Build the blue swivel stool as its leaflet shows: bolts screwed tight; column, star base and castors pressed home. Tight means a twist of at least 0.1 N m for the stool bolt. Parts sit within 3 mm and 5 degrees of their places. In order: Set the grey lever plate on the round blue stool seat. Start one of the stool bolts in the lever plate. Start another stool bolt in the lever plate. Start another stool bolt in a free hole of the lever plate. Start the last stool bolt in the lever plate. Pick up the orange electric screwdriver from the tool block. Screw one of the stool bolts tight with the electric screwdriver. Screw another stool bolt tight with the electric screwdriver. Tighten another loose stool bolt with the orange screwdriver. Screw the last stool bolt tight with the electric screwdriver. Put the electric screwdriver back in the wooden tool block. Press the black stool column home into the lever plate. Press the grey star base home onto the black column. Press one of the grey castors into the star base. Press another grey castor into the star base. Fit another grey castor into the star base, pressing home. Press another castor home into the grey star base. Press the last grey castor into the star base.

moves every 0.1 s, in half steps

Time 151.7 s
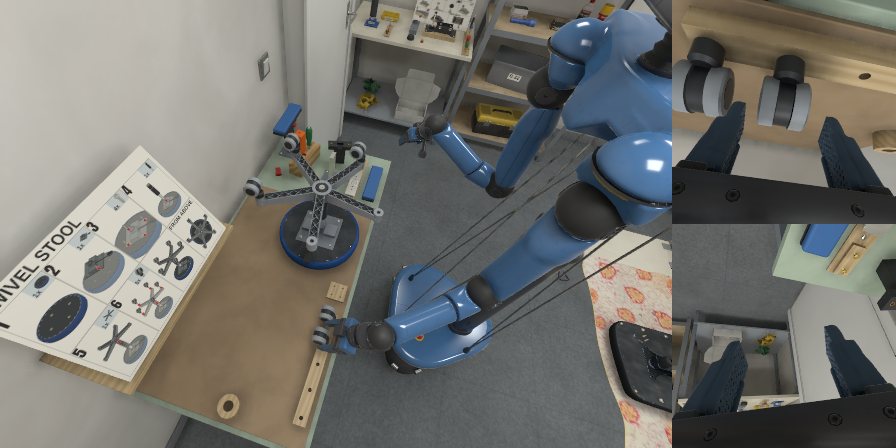C555 R590717512489582556402500480072e658698436 L504758316436574519472500404068e615698333

hold
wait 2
L498500502
hold
L500500500
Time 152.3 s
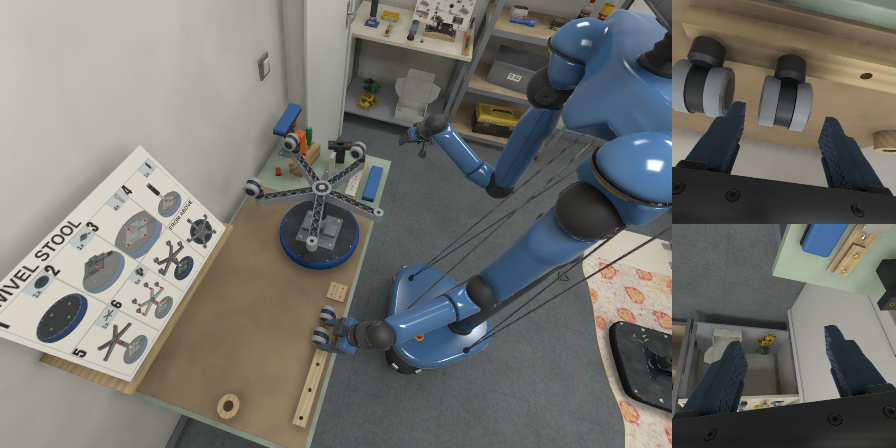C555 R590717512489582556402500480072e658698436 L504758317436574519472500404068e615698333

hold
hold
L494514502500502500500
L490528504
L488532505500502502500
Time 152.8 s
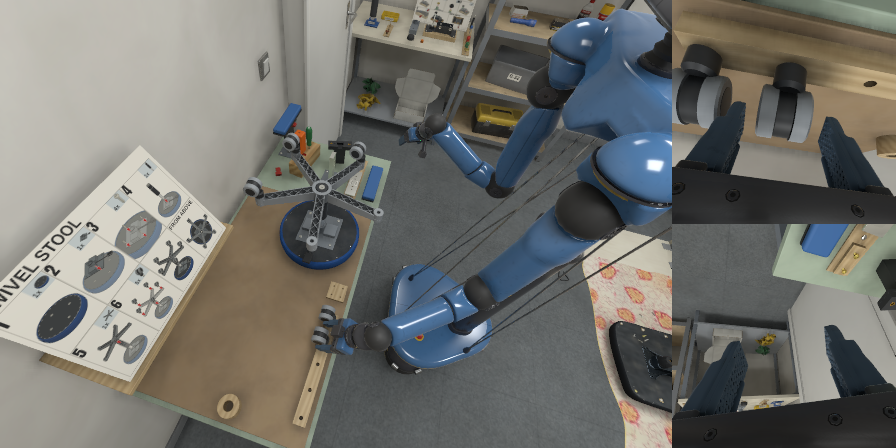C555 R590717512489582556402500480072e658698436 L503761317436574519471500404068e613698332

L490530504
L492526502
L496520502
L500512502
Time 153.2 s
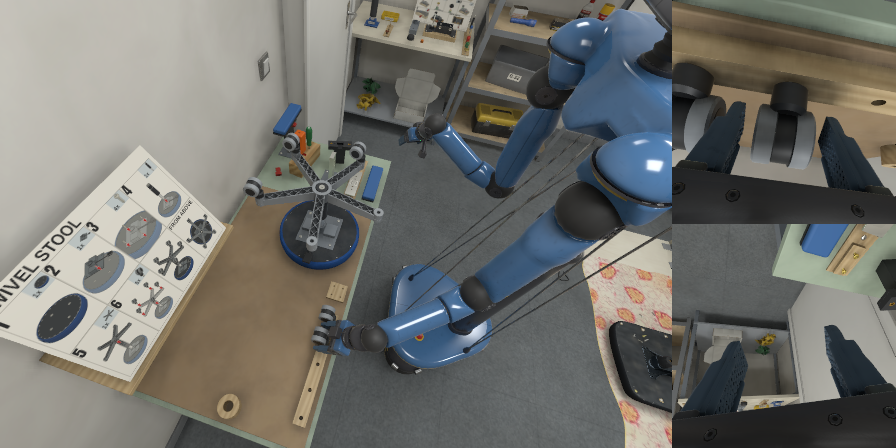C555 R590717512489582556402500480072e658698436 L501767318436574520471500404068e610697331

L500504500
hold
L500498500500500500460
L500498500500500500460
L500500500500500500460
hold
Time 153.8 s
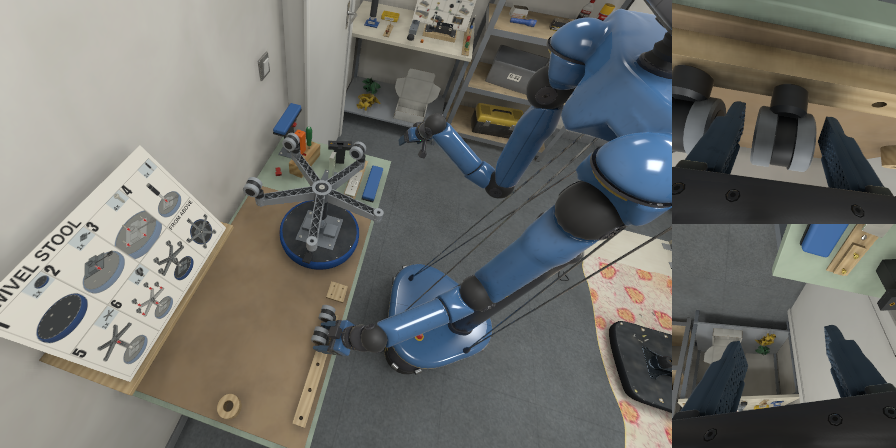C555 R590717512489582556402500480072e658698436 L501767318436574520471500404068e610697331

hold
L500498500500500500460
L500498500500500500490
L500498500500500500490
L500498500500500500490
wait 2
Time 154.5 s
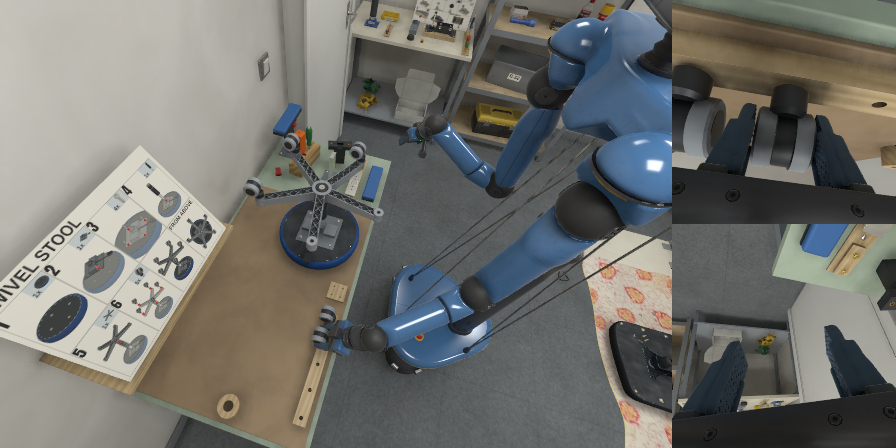C555 R590717512489582556402500480072e658698436 L501767318436574520471500404050e610697331

hold
hold
L500478500
L498454500
L494434502498500500500
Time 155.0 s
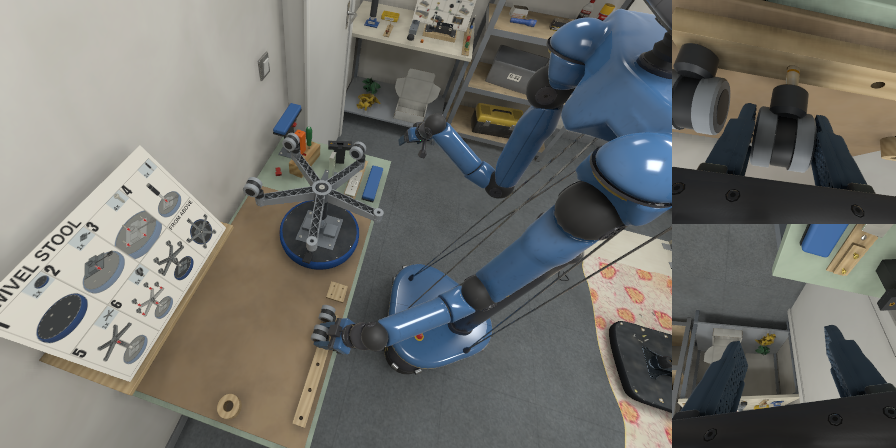C555 R590717512489582556402500480072e658698436 L501761318436574520471500404050e611697332

L488420507
L485406525496500502500
L482396543496500502500
L483396557
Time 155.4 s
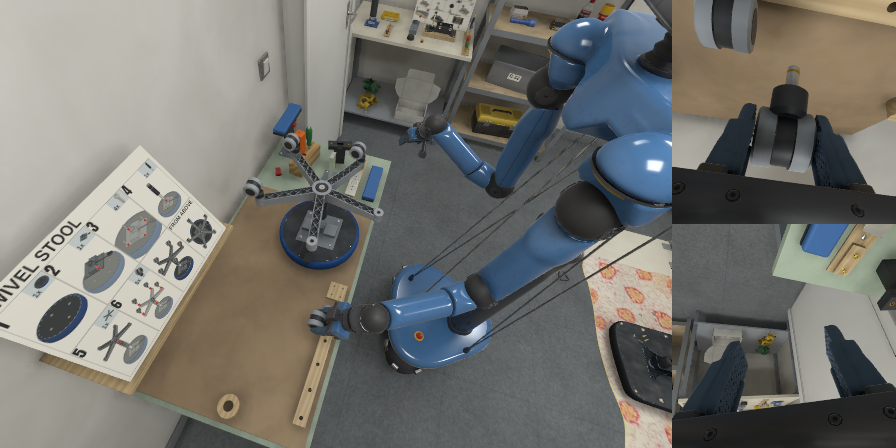C555 R590717512489582556402500480072e658698436 L497740324435574517471497404050e613698334

L483398565498502500500
L483402569
L483402569498502502500
L486404571498502502500
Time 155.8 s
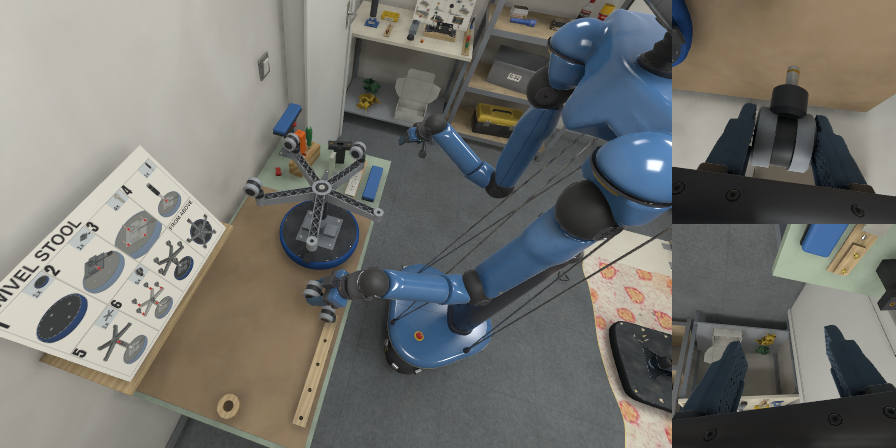C555 R590717512489582556402500480072e658698436 L494718339435574517470495405050e610697335

L486404573498502500500
L486406573498502502500
L486406573
L486408577502498502500
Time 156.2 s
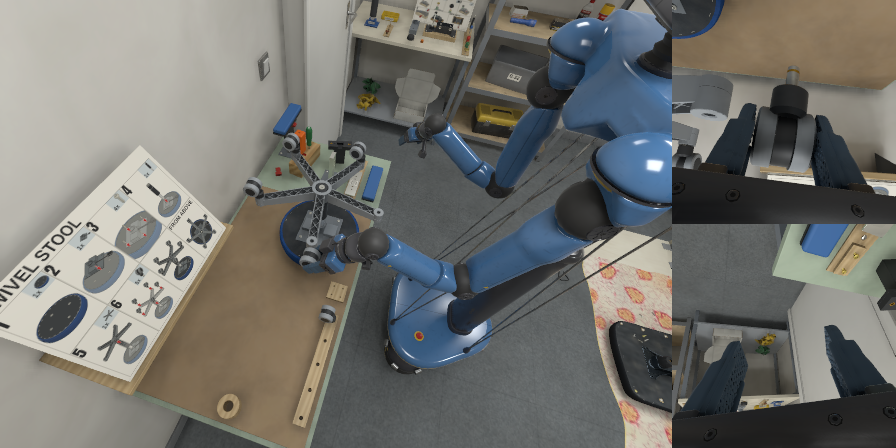C555 R590717512489582556402500480072e658698436 L491697356434573516470493405050e600695339

L486416581504496502500
L488440579508494502500
L489466569510494499500
L494494542508494500500
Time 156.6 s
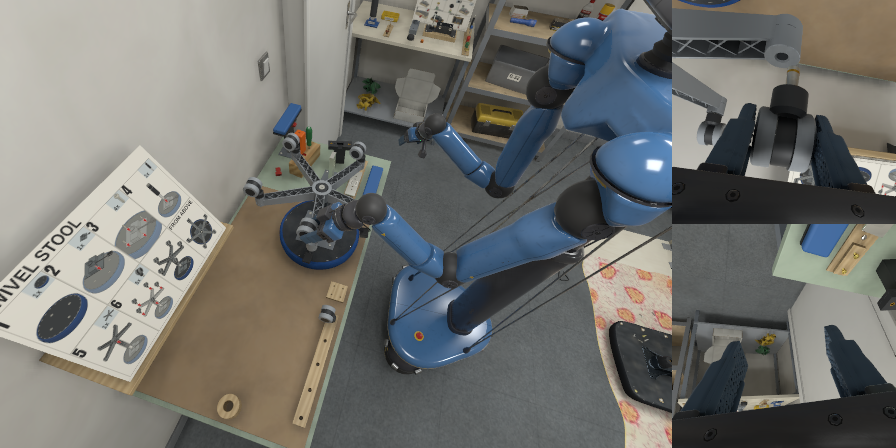C555 R590717512489582556402500480072e658698436 L488687370433573517474498404050e590691345

L497514516
L500516504502500500500
hold
hold
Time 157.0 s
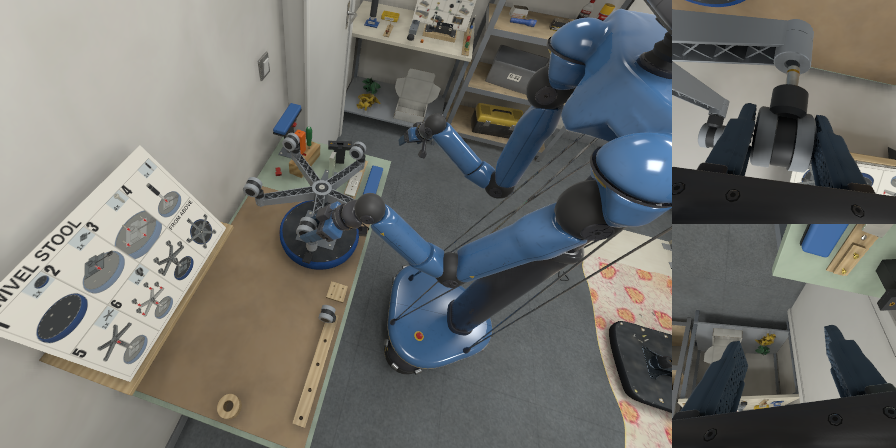C555 R590717512489582556402500480072e658698436 L488689373433572517475500403050e591691346

hold
L498502502502500504500
L498504502
L500506502502500504500
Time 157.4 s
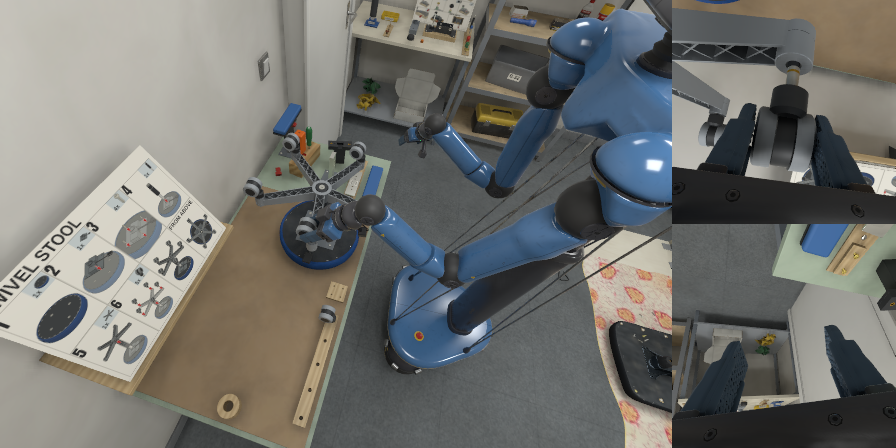C555 R590717512489582556402500480072e658698436 L487689373432571518475501403050e592692346

L500510500
L500512500
L500510500
L500506500
